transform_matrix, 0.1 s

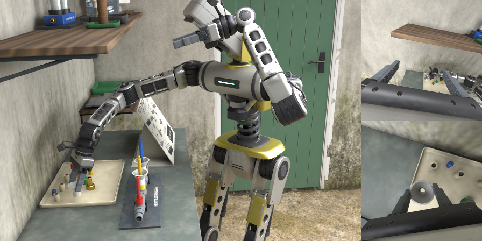R 612 -323 852, 35 -9 -93, -23 -97 1, 55. L 431 59 1380, 68 -68 -28, -71 -70 -5, 110. Base. Camera 1276 879 1529, -68 -66 -32, -69 73 -3
right matrix: 0.908 -0.226 0.353 0.612 -0.209 -0.974 -0.087 -0.323 0.363 0.005 -0.932 0.852; gripper: 0.055
left matrix: 0.161 -0.713 0.682 0.431 -0.232 -0.699 -0.676 0.059 0.959 -0.049 -0.278 1.380; gripper: 0.110
base: 0.000 0.000 0.000

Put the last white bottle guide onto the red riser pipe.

right matrix: 0.926 -0.151 0.345 0.605 -0.140 -0.988 -0.058 -0.294 0.350 0.005 -0.937 0.889; gripper: 0.049
left matrix: 0.161 -0.713 0.682 0.431 -0.232 -0.699 -0.676 0.059 0.959 -0.049 -0.278 1.381
